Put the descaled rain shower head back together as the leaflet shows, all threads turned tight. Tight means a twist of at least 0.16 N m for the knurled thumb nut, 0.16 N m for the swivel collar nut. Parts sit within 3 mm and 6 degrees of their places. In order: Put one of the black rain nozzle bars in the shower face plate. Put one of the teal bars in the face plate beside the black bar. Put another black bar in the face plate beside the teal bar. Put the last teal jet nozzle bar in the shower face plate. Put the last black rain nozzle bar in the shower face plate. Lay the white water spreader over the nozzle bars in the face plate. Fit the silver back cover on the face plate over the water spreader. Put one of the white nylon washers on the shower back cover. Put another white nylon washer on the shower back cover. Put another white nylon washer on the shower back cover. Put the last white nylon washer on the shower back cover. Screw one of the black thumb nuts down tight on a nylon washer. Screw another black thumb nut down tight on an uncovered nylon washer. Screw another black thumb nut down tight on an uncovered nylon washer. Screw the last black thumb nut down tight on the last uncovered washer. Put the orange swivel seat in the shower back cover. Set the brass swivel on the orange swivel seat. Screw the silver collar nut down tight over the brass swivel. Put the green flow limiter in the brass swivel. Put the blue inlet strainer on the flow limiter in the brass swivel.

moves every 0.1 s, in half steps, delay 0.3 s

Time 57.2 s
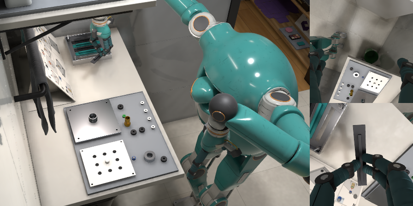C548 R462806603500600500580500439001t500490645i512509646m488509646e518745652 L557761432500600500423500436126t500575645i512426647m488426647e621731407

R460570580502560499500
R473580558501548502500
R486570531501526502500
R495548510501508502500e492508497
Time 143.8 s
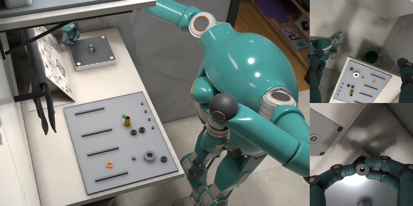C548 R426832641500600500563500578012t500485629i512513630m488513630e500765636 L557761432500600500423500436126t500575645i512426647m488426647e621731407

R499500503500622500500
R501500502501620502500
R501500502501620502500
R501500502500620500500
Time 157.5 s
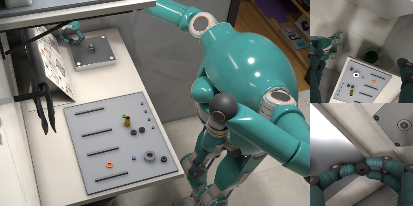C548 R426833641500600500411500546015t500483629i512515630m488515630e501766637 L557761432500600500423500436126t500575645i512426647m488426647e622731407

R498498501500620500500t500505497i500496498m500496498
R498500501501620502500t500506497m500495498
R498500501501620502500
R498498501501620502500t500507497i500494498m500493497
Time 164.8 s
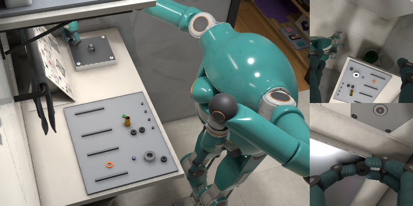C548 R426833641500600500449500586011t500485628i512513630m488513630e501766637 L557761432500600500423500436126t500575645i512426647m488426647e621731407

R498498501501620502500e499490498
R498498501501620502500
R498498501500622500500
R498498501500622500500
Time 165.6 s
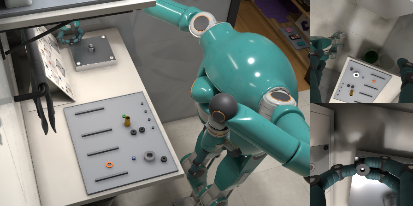C548 R426833642500600500590500543010t500485628i512513630m488513630e500765636 L557761432500600500423500436126t500575645i512426647m488426647e622731407

R501500502500622500500
R501498502500622500500
R501498502500622500500
R503500501502620499500
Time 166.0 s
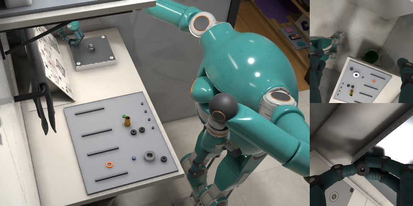C548 R426833642500600500590500457010t500485628i512513630m488513630e500765636 L557761432500600500423500436126t500575645i512426647m488426647e622731407

R503500501503620501500
R502500499501622502500
R502500499500622500500t500511494i500490496m500491496
R502500499500620500500
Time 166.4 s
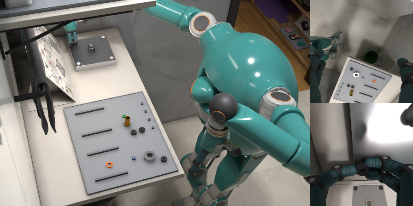C548 R426833642500600500524500403010t500485628i512513630m488513630e500765636 L557761432500600500423500436126t500575645i512426647m488426647e622731407

R502500499500620500500i500490495
R502500499501620502500m500490495
R502500499501614502500t500512492i500489494m500489494
R502500499500572500500t500513492m500488494
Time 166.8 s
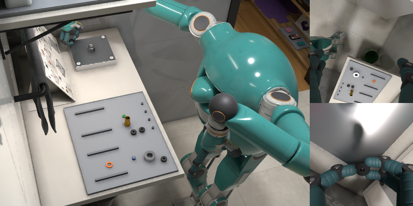C548 R426833642500600500440500420011t500485629i512513630m488513630e500764636 L557761432500600500423500436126t500575645i512426647m488426647e622731407

R500500500500528500500
R500500500500506500500
R500500500500500500500
hold
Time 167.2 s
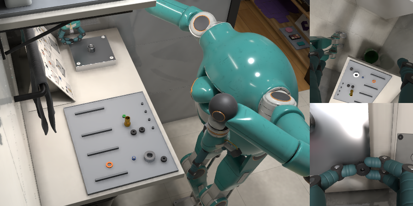C548 R427833642500600500404500473011t500485628i512512630m488513630e501764637 L557761432500600500423500436126t500575645i512426647m488426647e622731407

hold
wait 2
Rt500511493i500491495m500490495
R500500500500500500500t500505497i500496498m500495498
Rt500499500i500501500m500500501
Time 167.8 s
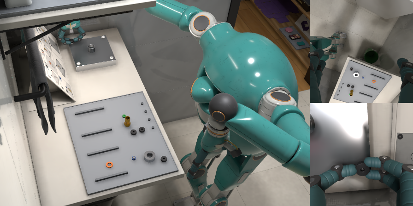C548 R427833642500600500404500472011t500485628i512512630m488513630e501764637 L557761432500600500423500436126t500575645i512426647m488426647e622731407

R500500500500502500500t500498500i500502500m500502500
Rt500497500i500503500m500503500
R500498500t500497500i500504500m500504499
R501484502t500496501i500506500m500505500
R503468497500496500500i500506500
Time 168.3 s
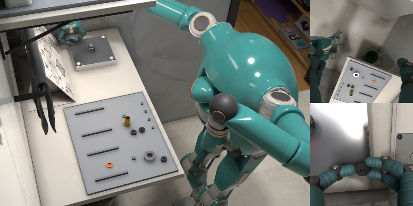C548 R427833642500600500404500473016t500482629i512514630m488516631e501764637 L557761432500600500423500436126t500575645i512426647m488426647e622731407

R516460475500474500500t500499500i500503500m500502500
R534464449500448500500
R550470429499422498500i500499500
R558476418499406498500
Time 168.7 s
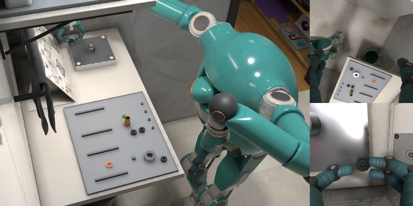C548 R427829641500600500405500470024t500479630i512520631m488520631e501762638 L557761432500600500423500436126t500575645i512426647m488426647e621731407

R558480411499400498500
R561484408499396498500
R561486408499396498500
R560488411499398498500
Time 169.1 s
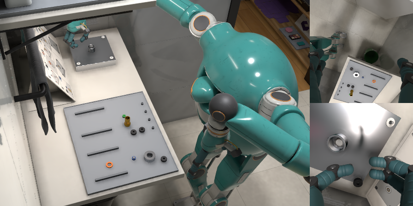C548 R438822626499600500438500421024t500479629i512520631m488520631e508754646 L557761432500600500423500436126t500575645i512426647m488426647e622731407

R562488410499398496500
R562490410499398496500
R559492409497400499500
R559492409497398499500e483500483
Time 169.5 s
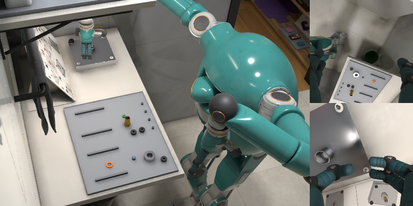C548 R451819606499600501511501401024t500479629i512520631m488520631e512751648 L557761432500600500423500436126t500575645i512426647m488426647e621731407

R561492408499398498500
R562494410499398498500
R560496411499398498500
R560496411500398500500
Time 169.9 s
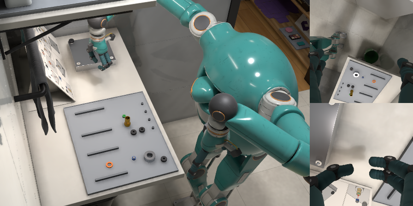C548 R464817587500600500576500435024t500479629i512520631m488520631e510751647 L557761432500600500423500436126t500575645i512426647m488426647e621731407

R561498408500398500500
R561500408499400498500
R559502409499398498500e456520431
R560504411499398498500
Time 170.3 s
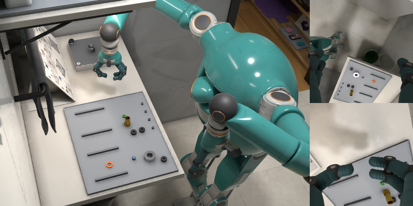C548 R477816568499600501600501505024t500479629i512520631m488520631e503754639 L557761432500600500423500436126t500575645i512426647m488426647e621731407

R560506411499398498500
R562512410499398498500
R560516411500398500500
R559524413500398500500
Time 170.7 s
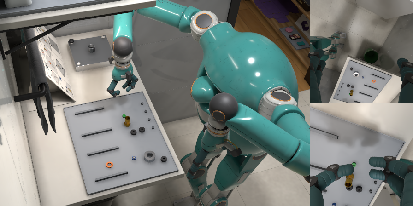C548 R490817548500600500569500573024t500479629i512520631m488520631e494759625 L557761432500600500423500436126t500575645i512426647m488426647e622731407

R555536419499398498500
R549548428497406499500e492530417
R534556449497432499500
R518552474498462501500
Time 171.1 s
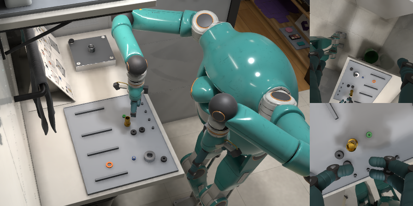C548 R503821529500600501499499600024t500479629i512520631m488520631e487766604 L557761432500600500423500436126t500575645i512426647m488426647e622731407

R507532491500484500500
hold
R500502500
hold
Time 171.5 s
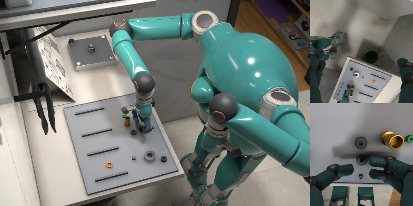C548 R510832520500600500457500590024t500479629i512520631m488520631e486773591 L557761432500600500423500436126t500575645i512426647m488426647e622731407

R500502500
R501514502
R503528501
R503534501
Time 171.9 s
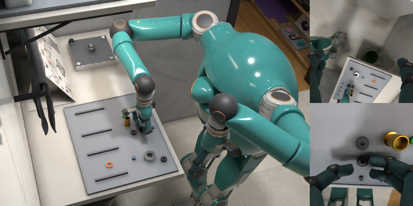C548 R510833519500600500456500590024t500479629i512520631m488520631e486774590 L557761432500600500423500436126t500575645i512426647m488426647e622731407

R500528500
R500516500
hold
hold
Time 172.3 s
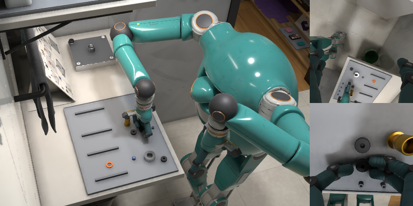C548 R510838520500600500457500590024t500479629i512520631m488520631e486776590 L557761432500600500423500436126t500575645i512426647m488426647e622731407

Rt500504500i500496500m500496500
Ri500495500m500495500
Rt500504501i500495500m500495500
Rt500503501i500495500m500495500
Rt500498500i500501500m500495500
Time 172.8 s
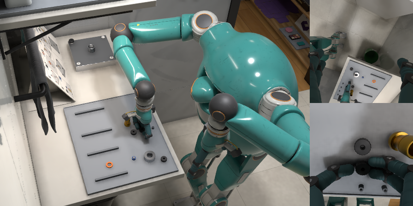C548 R510840520500600500457500590020t500481629i512518631m488518631e487778590 L557761432500600500423500436126t500575645i512426647m488426647e622731407

Rt500500499i500498499m500499499
Rt500503497i500496498m500498498
Rt500505497i500496498
R500498500t500503498i500498499m500499499
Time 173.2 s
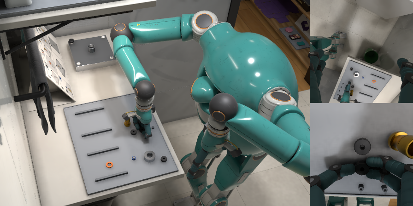C548 R510839520500600500457500590016t500481630i512516631m488514631e487777591 L557761432500600500423500436126t500575645i512426647m488426647e622731407

R500486500t500503499i500497499m500498499
R500474506
R496466534498494501500t500504499i500496499m500497499
R491464566500486500500
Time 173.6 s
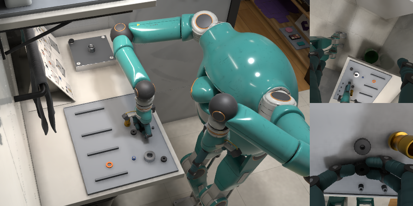C548 R510839520500600500457500590015t500483628i512515631m488514630e487777591 L557761432500600500423500436126t500575645i512426647m488426647e622731407

R483468594500480500500
R476474610499478498500
R472480618501476497500
R470484617502474499500
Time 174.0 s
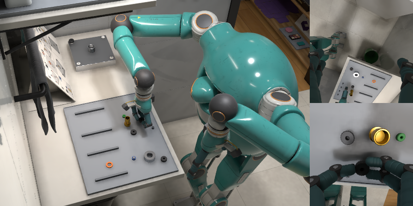C548 R509832529500600499450500587014t500483629i512515631m488514630e486773598 L557761432500600500423500436126t500575645i512426647m488426647e622731407

R467486615500474500500
R464488614500476500500
R461488616502476499500
R460490614502474499500i500495498m500497499
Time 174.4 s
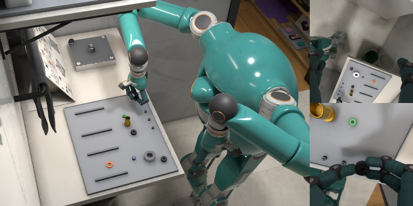C548 R502828554500600499435501576014t500483629i512515631m488514630e494764625 L557761432500600500423500436126t500575645i512426647m488426647e622731407

R458490615502474499500
R457492613502474499500
R454492614500474500500
R454494614500474500500
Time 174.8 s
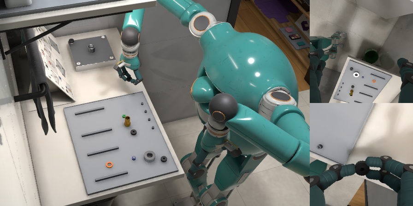C548 R494825579500600500423501563014t500483629i512514631m488514630e511751648 L557761432500600500423500436126t500575645i512426647m488426647e622731407

R455494611501474502500
R453496612500474500500
R453496612500474500500
R453498612500474500500e522492507
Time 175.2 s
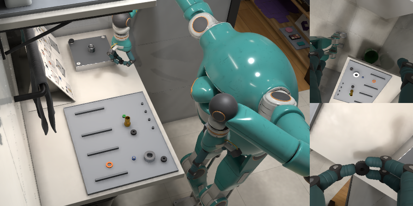C548 R484824603501600500412501548014t500483629i512514631m488514630e527739656 L557761432500600500423500436126t500575645i512426647m488426647e622731407

R454500614503474501500
R453502612503474501500
R455506611502474499500
R457510606500474500500
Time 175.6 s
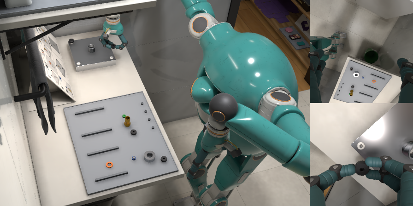C548 R474823627501600499405501531014t500483629i512514631m488514630e535734658 L557761432500600500423500436126t500575645i512426647m488426647e622731407

R466518586500482500500
R477522558500490500500
R487514528t500505498i500495497m500496498
R497506510503498501500
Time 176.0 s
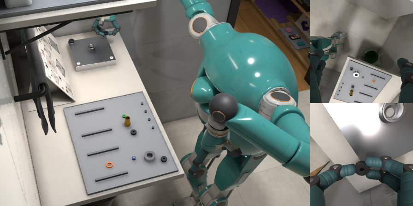C548 R465825651501600500401501513014t500483629i512514631m488514630e533736658 L557761432500600500423500436126t500575645i512426647m488426647e622731407

hold
Rm500497499
hold
hold
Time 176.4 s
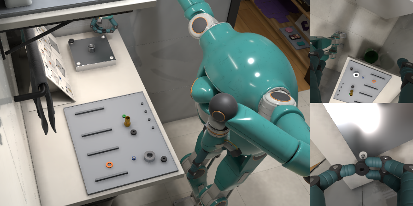C548 R463828656501600500401501510013t500483629i512514630m488513630e531738658 L557761432500600500423500436126t500575645i512426647m488426647e621731407

hold
hold
hold
hold
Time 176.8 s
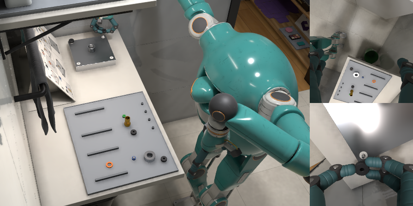C548 R463828656500600500401500510014t500483629i512514630m488514630e531738658 L557761432500600500423500436126t500575645i512426647m488426647e621731407

R499500498
R498502494
R497506493
R495508493
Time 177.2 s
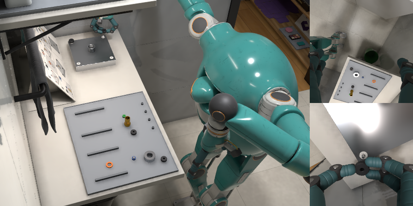C548 R463827656500600500401500510014t500483629i512514630m488514630e531738658 L557761432500600500423500436126t500575645i512426647m488426647e621731407

R497508493
R497508493
R497508493
R499508496
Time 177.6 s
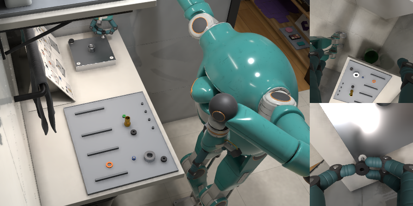C548 R462829655500600500401500510014t500483629i512514630m488514630e530739658 L557761432500600500423500436126t500575645i512426647m488426647e621731407

R499510498
R500510500
R500508500
R500506500
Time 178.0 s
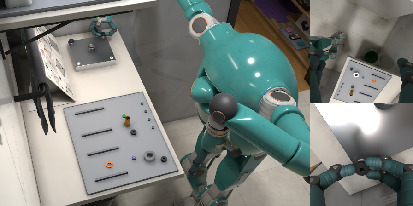C548 R461830654500600500401500510014t500483629i512514630m488514630e529740658 L557761432500600500423500436126t500575645i512426647m488426647e621731407

hold
Ri500496499m500496498
hold
Rt500504498i500498499m500497498
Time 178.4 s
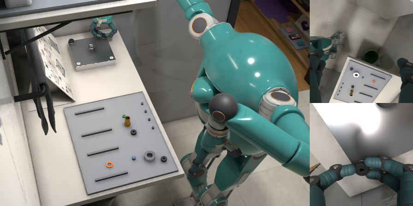C548 R462832654500600500401500510013t500483629i512513630m488513630e528741658 L557761432500600500423500436126t500575645i512426647m488426647e621731407

Rm500497499
R497500499
Ri500497499
hold
Rt500505498m500496498
Rt500506497i500496498
Rt500507497m500495498
R497500499498512501500t500508496i500495498m500494497
R497500499498530501500t500509496i500494498
R497500499500562500500m500494497
R497500499500596500500
R497500499501614502500
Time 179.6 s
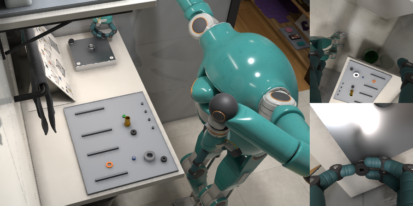C548 R461832654500600500402500520012t500483629i512512630m488513630e529741658 L557761432500600500423500436126t500575645i512426647m488426647e621731407

R496500500503618501500
R496500500500618500500
R497500499500620500500
R498500501500618500500
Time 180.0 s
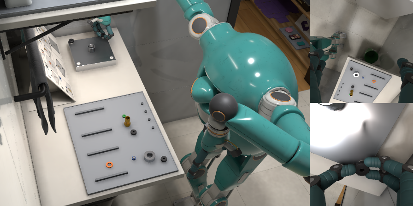C548 R461832654500600500434500575012t500484629i512512630m488513630e529740658 L557761432500600500423500436126t500575645i512426647m488426647e621731407

R498500501500618500500
R498500501500618500500
R498500501502618499500
R501500502502618499500
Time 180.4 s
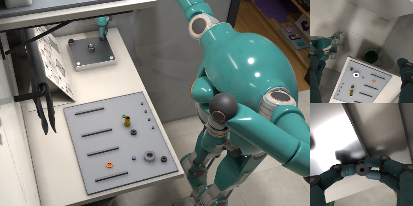C548 R461832654500600499516501599012t500484629i512513630m488513630e528741658 L557761432500600500423500436126t500575645i512426647m488426647e621731407

R501500502501618502500
R501500502501620502500
R501500502500618500500
R501502502500616500500
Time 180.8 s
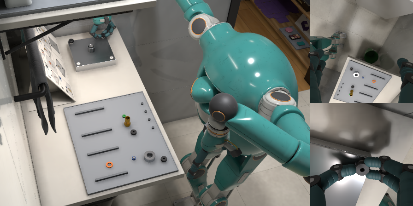C548 R461832654499600500591500542012t500484629i512513630m488513631e528741658 L557761432500600500423500436126t500575645i512426647m488426647e621731407

R502502499500618500500
R502500499500618500500
R502500499500616500500
R502502499500618500500
